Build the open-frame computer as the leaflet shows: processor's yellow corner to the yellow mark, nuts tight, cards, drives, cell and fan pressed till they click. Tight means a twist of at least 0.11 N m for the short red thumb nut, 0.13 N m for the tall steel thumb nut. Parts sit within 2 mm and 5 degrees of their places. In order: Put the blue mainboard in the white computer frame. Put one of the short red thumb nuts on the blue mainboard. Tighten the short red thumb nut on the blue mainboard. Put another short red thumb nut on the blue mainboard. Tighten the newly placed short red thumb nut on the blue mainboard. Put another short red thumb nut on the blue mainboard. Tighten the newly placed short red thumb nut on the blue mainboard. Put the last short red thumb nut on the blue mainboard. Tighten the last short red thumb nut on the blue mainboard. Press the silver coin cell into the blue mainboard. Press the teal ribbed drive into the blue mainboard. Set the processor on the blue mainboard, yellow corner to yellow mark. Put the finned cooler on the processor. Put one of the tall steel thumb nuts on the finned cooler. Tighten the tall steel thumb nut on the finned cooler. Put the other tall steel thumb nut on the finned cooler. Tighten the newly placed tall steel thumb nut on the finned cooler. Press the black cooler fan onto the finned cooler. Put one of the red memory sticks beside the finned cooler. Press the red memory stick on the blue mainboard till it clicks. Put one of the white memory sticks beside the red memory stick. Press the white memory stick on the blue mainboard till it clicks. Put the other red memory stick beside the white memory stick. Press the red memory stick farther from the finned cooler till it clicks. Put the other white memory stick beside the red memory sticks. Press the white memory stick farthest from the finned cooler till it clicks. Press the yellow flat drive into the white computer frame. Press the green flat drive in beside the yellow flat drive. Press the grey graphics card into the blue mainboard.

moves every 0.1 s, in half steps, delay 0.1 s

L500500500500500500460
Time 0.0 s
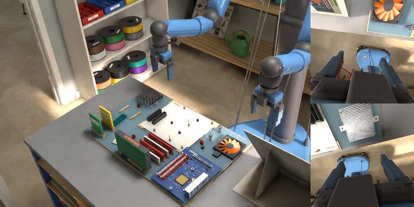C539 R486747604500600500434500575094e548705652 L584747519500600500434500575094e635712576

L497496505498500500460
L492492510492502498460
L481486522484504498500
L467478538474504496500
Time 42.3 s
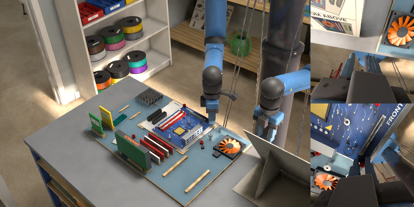C539 R535765540500600500509500600017e547716618 L581756502500600500429500570038e642713551

R548500488
R542500495
R513498507
R474498515
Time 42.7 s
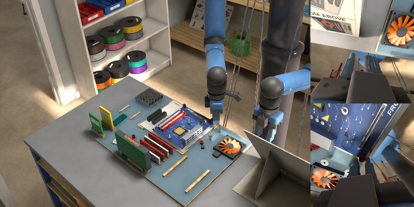C539 R540766539500600500509500600017e547717618 L581756502500600500429500570038e642713551

R447500515
R458500505
R487500493
R526500485
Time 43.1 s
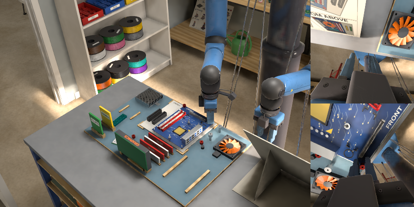C539 R534765540500600500509500600018e548716619 L581756501500600501429499570038e642713551

R554500486
R544498496
R515498505
R474500515
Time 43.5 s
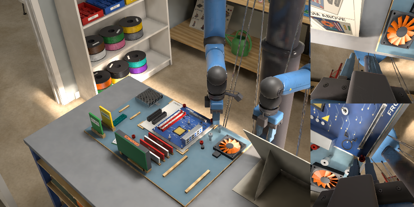C539 R540765539500600501509499600017e547717618 L581756502500600500429500570038e642713551

R446500514
R456500504
R487500493
R526500485
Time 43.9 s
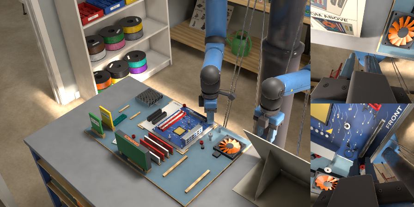C539 R533765540500600500509500600017e548716619 L581756501500600501429500570038e642713551

R554500486
R544500496
R515498507
R474500515
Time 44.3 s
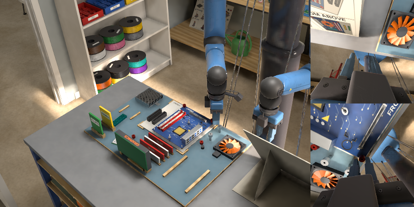C539 R540766539500600501509499600017e547717618 L581756502500600500429500570038e642713551

R447500515
R456500504
R485500493
R526500485
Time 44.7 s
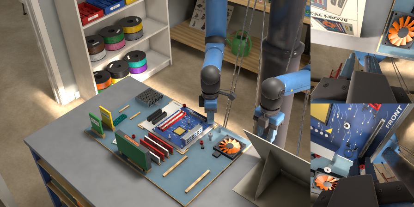C539 R533766540500600500509500600017e548716619 L581756501500600501429499570038e642713551

R554500486
R544498496
R515498507
R474500515
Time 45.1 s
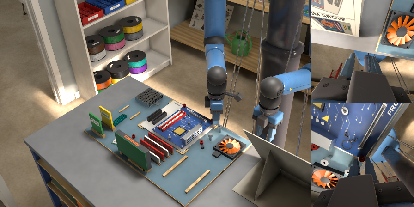C539 R540766539500600500509500600017e547717618 L581756502500600500429500570038e642713551

R446500514
R456500504
R487500493
R528500486
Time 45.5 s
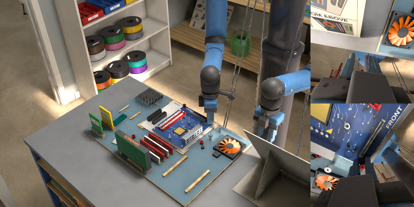C539 R534765541500600500509500600018e548716619 L581756501500600501429499570038e642713551

R553500485
R542498495
R515498505
R474500515
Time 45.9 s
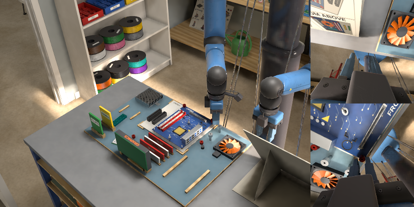C539 R540766539500600501509499600017e547717618 L581756502500600500429500570038e642713551

R447500515
R461500508
R488500499
R501500496
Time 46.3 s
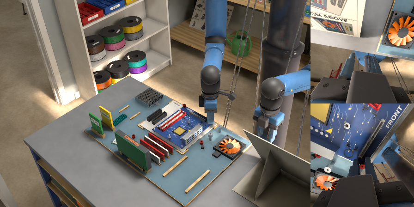C539 R533765541500600500509500600017e548716619 L581756501500600501429499570038e642713551

hold
hold
hold
hold
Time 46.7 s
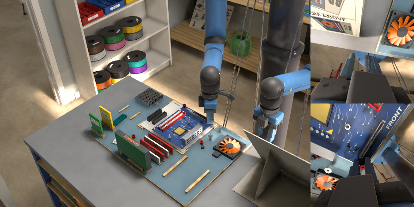C539 R533766540500600500509500600017e548716618 L581756502500600500429500570038e642713551

hold
R498500502
hold
hold
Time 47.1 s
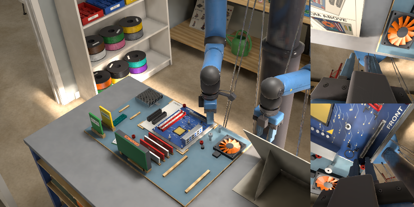C539 R533766540500600500509500600017e548716618 L581756502500600500429500570038e642713551

hold
R497500497
R499500494
R523500491
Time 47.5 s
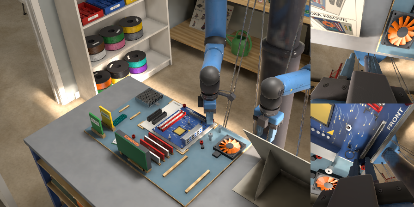C539 R533766540500600500509500600017e548716618 L581756502500600500429500570038e642713551

R544500487
R536498496
R513498507
R480500514
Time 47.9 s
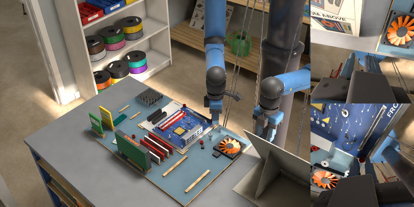C539 R539766539500600501509499600017e547717618 L581756502500600500429500570038e642713551

R456500513
R462500504
R487500493
R521500486
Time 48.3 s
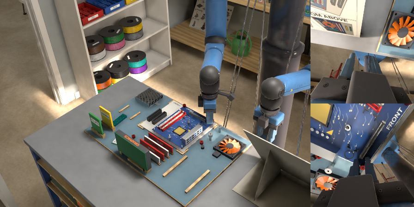C539 R533766540500600500509500600017e548716619 L581756501500600501429499570038e642713551

R546500486
R538500496
R515498507
R479498514
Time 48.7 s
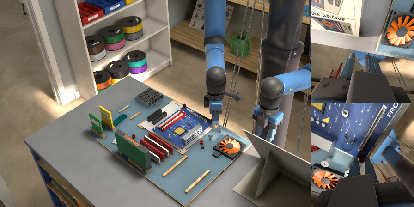C539 R539766540500600501509499600017e547716618 L581756502500600500429500570038e642713551

R454500514
R464502504
R487502493
R520500486
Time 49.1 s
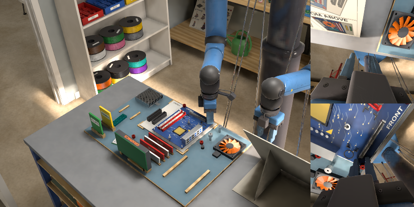C539 R533766540501600500509500600017e548716619 L581756501500600500429500570038e642713551

R544498485
R538498496
R513498507
R480500514
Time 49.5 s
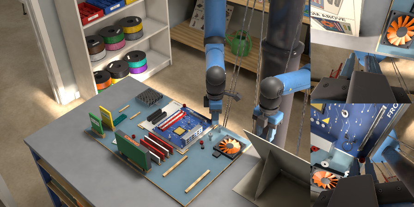C539 R539766540500600500509500600017e547716618 L581756502500600500429500570038e642713551

R456500513
R462500504
R485502493
R520500486
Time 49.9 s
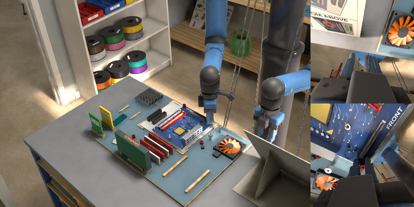C539 R533766540500600500509500600017e548716619 L581756501500600500429500570038e642713551

R546498486
R540498495
R515500505
R482500515
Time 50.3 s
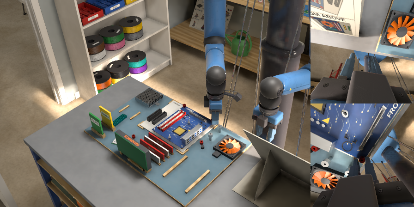C539 R538766539500600501509499600017e547717618 L581756502500600500429500570038e642713551

R460500514
R476500505
R503502497
hold
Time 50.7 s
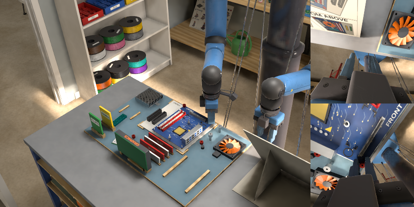C539 R535766540500600501509500600017e548716619 L581756501500600501429500570038e642713551

R505498497
hold
R502500498500500500483
R500500500
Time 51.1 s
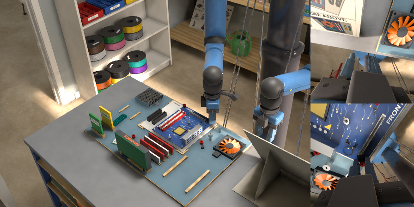C539 R536766540500600500509500600017e547716618 L581756502500600500429500570038e642713551

hold
hold
hold
hold
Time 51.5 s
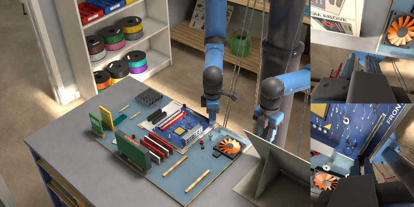C539 R536766540500600500509500600014e547716618 L581756502500600500429500570038e642713551

R500500500500524500500
R500500500500566500500
R500500500500572500500
R500500500500538500500
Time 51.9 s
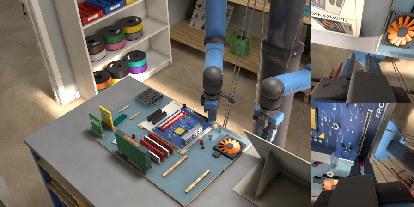C539 R536766540500600500538500592013e547716618 L581756502500600500429500570038e642713551

hold
hold
R500500500500534502500
R500500500500566502500
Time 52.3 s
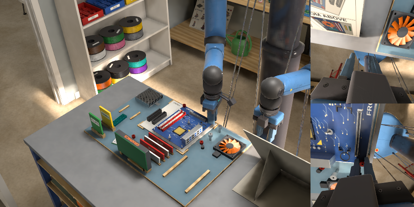C539 R536766540500600500550500587013e547716618 L581756502500600500429500570038e642713551

R500500500500576500500
R500500500500574500510
R500500500500546500504
R500500500500516500500
